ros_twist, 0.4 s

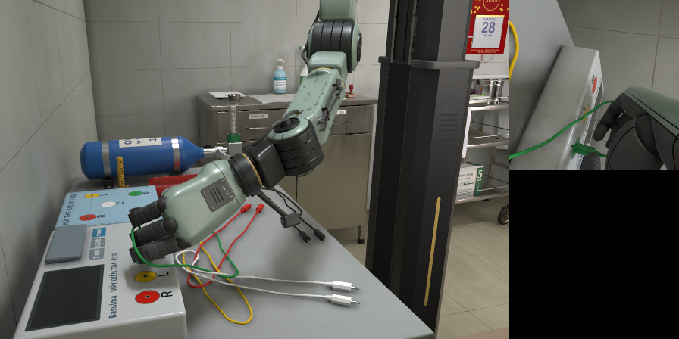R 503 391 96, 75 -43 -50, 50 87 0, 10, tips 22 36 128, 24 77 131, 8 52 89, -14 48 80. Base. Camera 435 1000 385, -15 -95 -29, -99 15 0

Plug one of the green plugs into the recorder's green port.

twist: {linear: {x: -0.036, y: 0.019, z: 0.053}, angular: {x: 0.00, y: 0.00, z: 0.00}}
gripper: {position: 0.010}
thumb: {thumb_x: 0.000, thumb_y: 0.000, thumb_z: 0.000}
index: {index_x: 0.000, index_y: 0.000, index_z: 0.000}
middle: {middle_x: -0.003, middle_y: 0.002, middle_z: 0.001}
ring: {ring_x: 0.000, ring_y: 0.000, ring_z: 0.000}
cmd_vel: {linear: {x: 0.000, y: 0.000}, angular: {z: 0.000}}
